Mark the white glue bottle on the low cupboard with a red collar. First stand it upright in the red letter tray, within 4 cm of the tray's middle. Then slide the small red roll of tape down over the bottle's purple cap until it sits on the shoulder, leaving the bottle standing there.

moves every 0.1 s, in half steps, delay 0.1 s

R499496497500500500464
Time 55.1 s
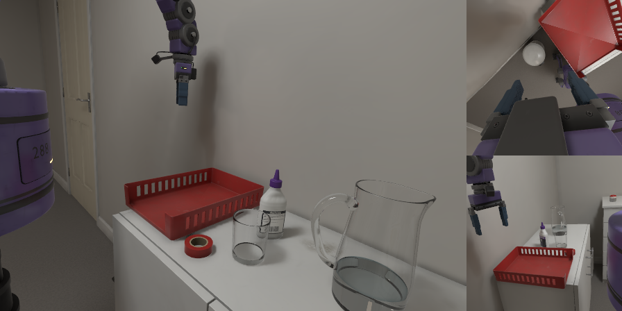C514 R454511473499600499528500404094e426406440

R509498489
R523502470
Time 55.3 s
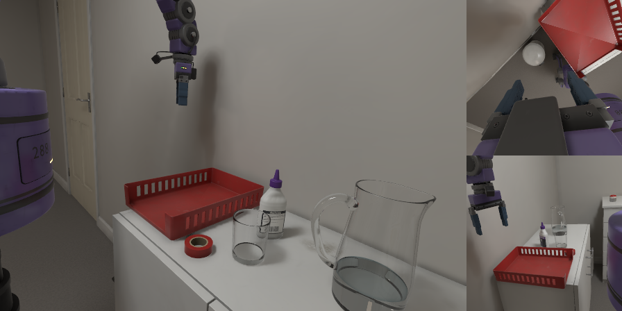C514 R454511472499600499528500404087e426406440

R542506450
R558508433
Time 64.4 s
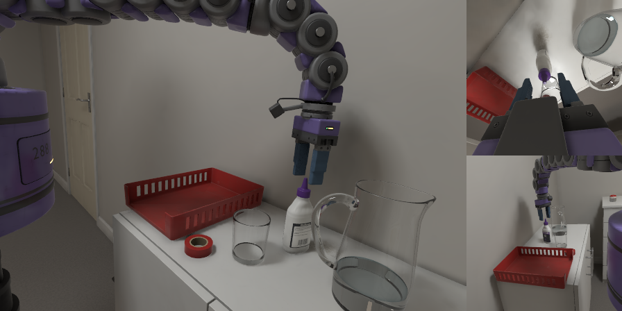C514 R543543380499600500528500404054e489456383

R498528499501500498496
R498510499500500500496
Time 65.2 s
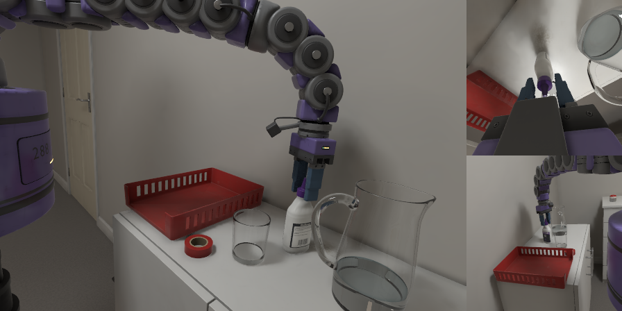C514 R542551380499600500528500404042e490461382

R497496501500500500496
hold
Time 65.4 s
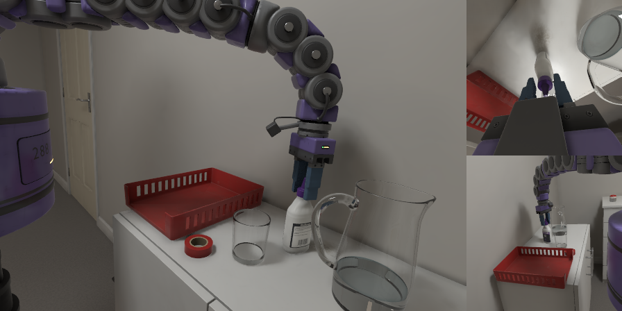C514 R542551380499600499528499404038e489461383

R498498499500500500496
hold
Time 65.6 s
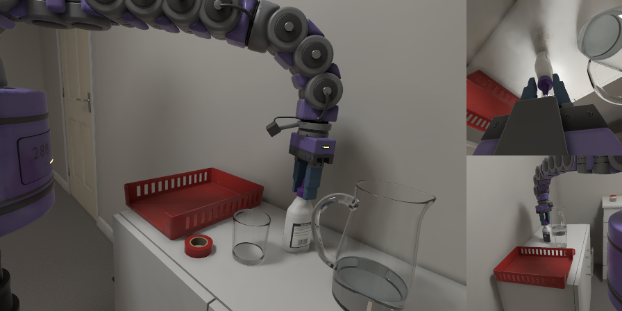C514 R542551380499600500528500404034e489461383

R498496499500500500496
hold
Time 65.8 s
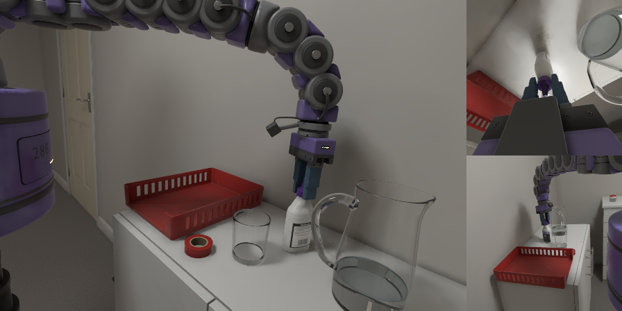C514 R542551380499600499528500404030e490461383

hold
R498496499500500500496
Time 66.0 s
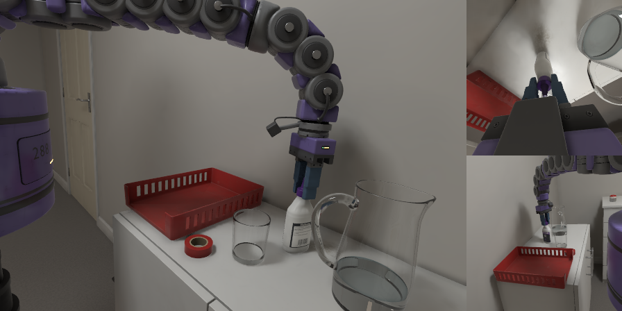C514 R542551380499600500528500404029e490462383

hold
hold
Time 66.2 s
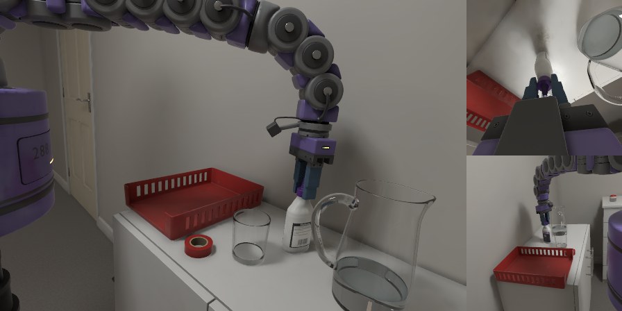C514 R542551380499600500528500404028e490462383

R498472499
R497446501
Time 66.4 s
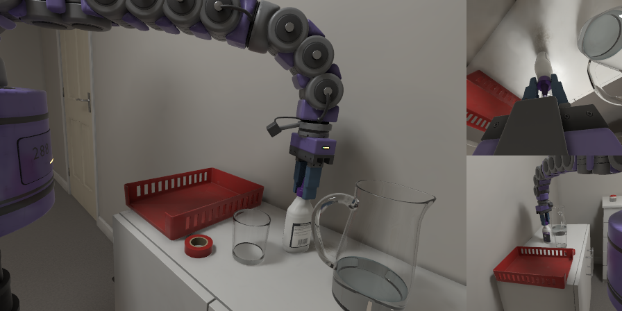C514 R542550380499600500528500404028e490462383

R487420510
R474406517
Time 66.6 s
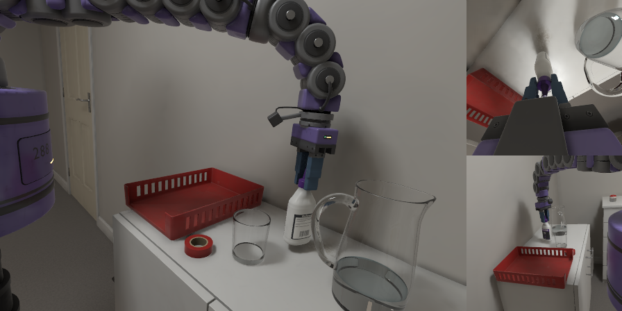C514 R542544381499600500528500404028e489457383

R456410529500502500500
R445422540
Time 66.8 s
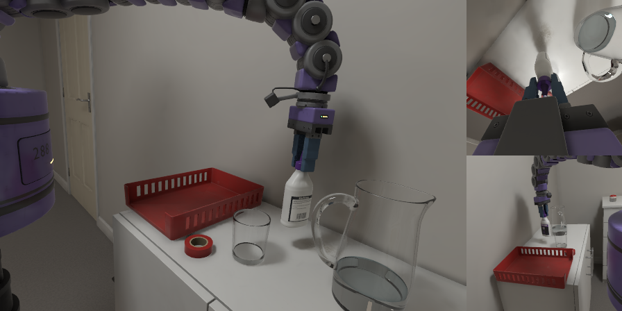C514 R537532384499600500528500404028e484442384

R434438551
R425454558
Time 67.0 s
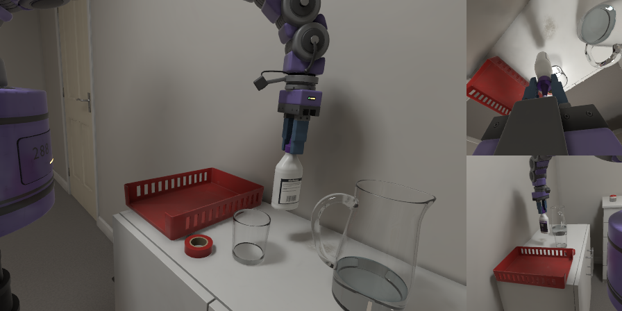C514 R533526388500600500528500404028e482436385

R418470564
R415484565
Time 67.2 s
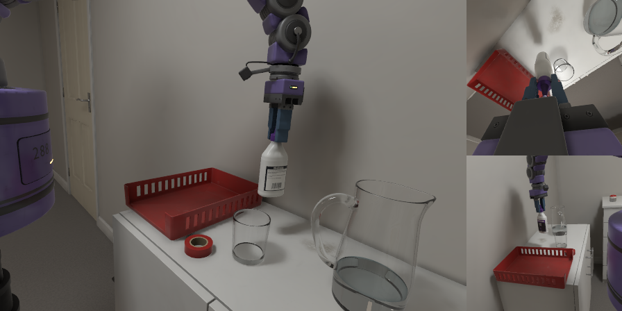C514 R524523395500600499528499404028e477427386

R415494565
R414502564
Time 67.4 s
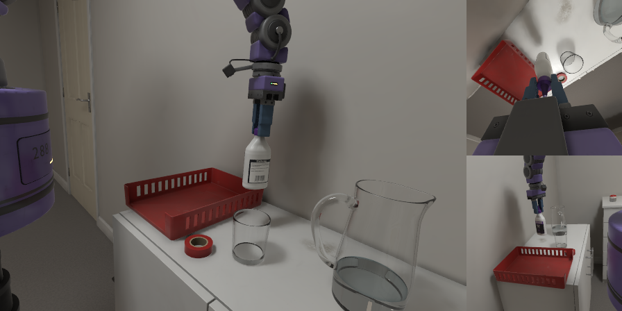C514 R514522402500600499528499404028e471422389

R414512564
R416520563
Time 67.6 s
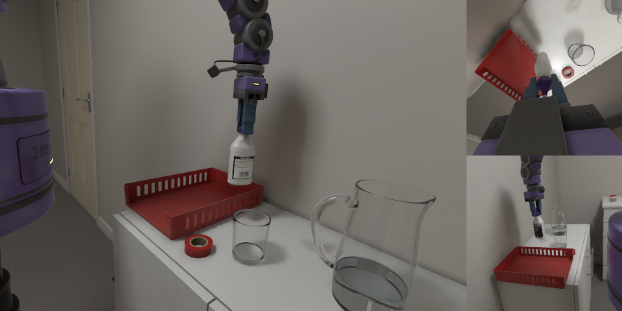C514 R505523409500600499528499404028e467418393

R421526563502500501500
R421536561
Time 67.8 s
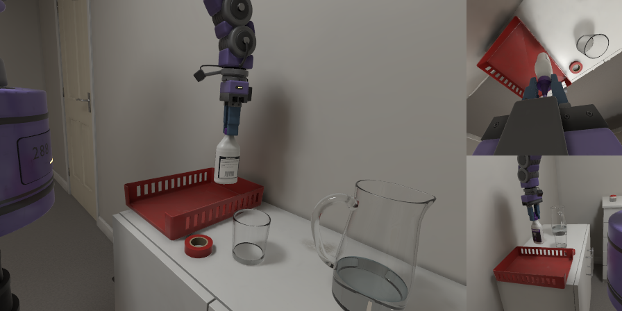C514 R496526416500600499528499404028e462417398

R426544554
R437550548
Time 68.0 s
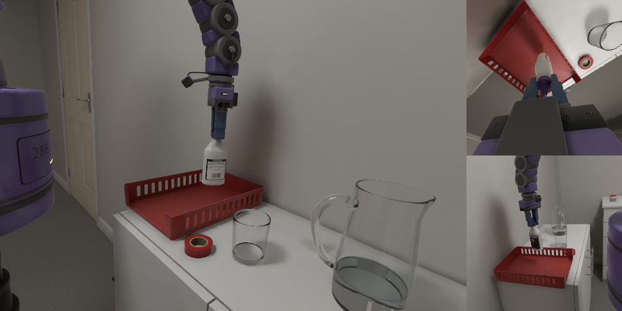C514 R488530422500600500528500404028e459418404

R450554538
R463554526
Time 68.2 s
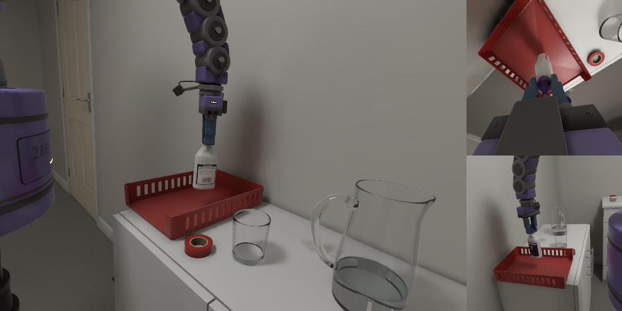C514 R482536427500600499528499404028e456420410

R477550514
R489542506
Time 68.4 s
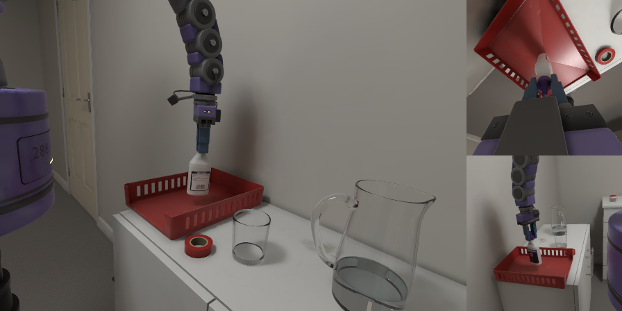C514 R478543430499600499528499404028e456425415

R496532500
R497524497
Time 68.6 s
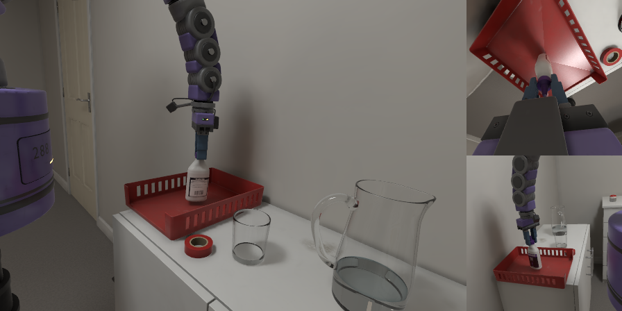C514 R477548431499600499527500404028e457431417

R499510497
hold
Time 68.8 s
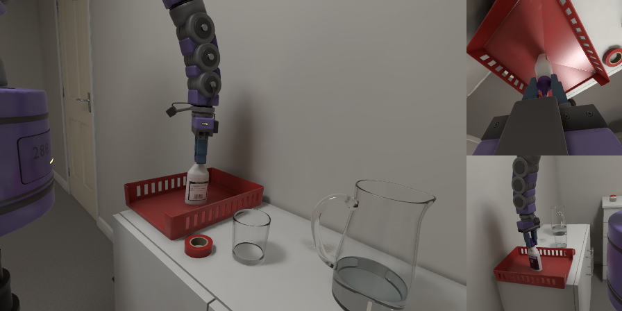C514 R477550431499600500528500404028e458432417

hold
R499496497
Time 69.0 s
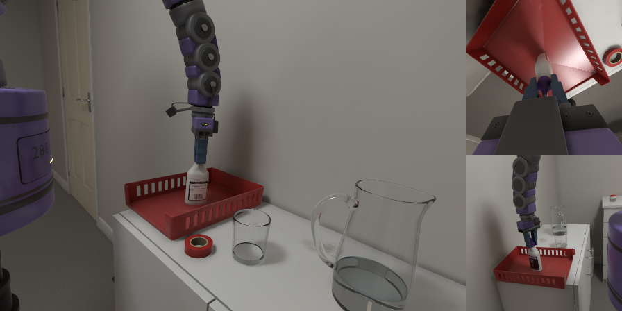C514 R477550431499600499527500404028e458432417

hold
hold
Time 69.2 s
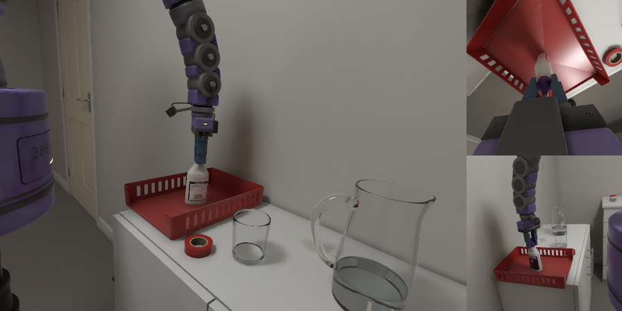C514 R477550431499600500528500404028e458432417

hold
R499498497500500500523
hold
